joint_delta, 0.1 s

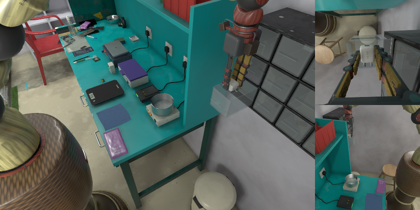R joints 14 40 4 70 0 64 76, 749 -176 419, 3 -1 -100, 100 0 3, 35. Torso joints 345. Camera 291 -527 853, 31 63 -71, 87 -48 -5

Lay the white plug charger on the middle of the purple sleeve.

R501486493499500524499492
